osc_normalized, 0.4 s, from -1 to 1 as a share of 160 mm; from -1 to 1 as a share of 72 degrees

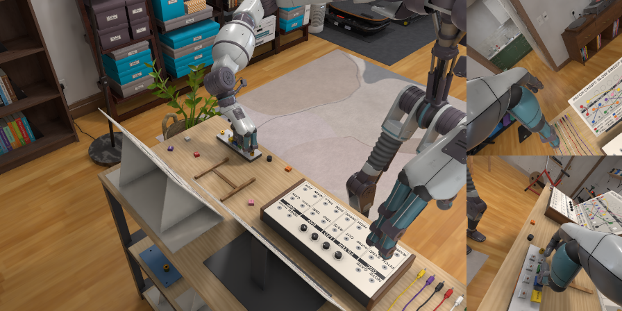R 612 -230 40, 0 0 -100, -4 100 0, 6, tips 24 39 133, 26 77 136, 9 54 92. L 771 488 483, 0 0 -100, -100 0 0, 119, tips 22 14 152, 30 -130 154, 6 -130 154. Base. Camera 1186 668 936, -38 -65 -66, -86 52 -1

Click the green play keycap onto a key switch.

[0.001, 0.000, -0.027, 0.000, 0.000, 0.007, 0.89, 0.000, 0.000, 0.000, 0.000, 0.000, 0.000, 0.000, 0.000, 0.000, 0.000, 0.000, 0.000, 0.000, 0.000, 0.000, -1.00, 0.000, 0.000, 0.000, 0.000, 0.000, 0.000, 0.000, 0.000, 0.000, 0.000, 0.000, 0.000]
